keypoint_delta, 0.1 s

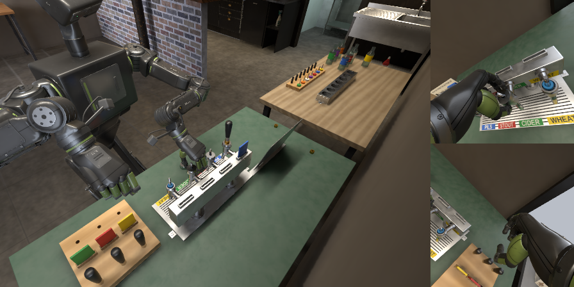R -211 454 309, 1 100 0, 86 -1 -51, 15, tips 17 26 106, 17 68 108, 6 43 74, -10 41 66, -22 39 59. L -64 624 522, -1 100 0, -87 -1 49, 36, tips 16 -19 124, 24 -70 126, 6 -69 125, -10 -40 66, -21 -39 59. Base. Camera 1590, 2 69 73, 100 -3 0

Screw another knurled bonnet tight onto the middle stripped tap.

R500499502497500501505500496t501500501i500500500m500500499r500500500l500500500 L500499501528500504473499494t500482497i499510497m500506498r500500498l501500498 B500500500
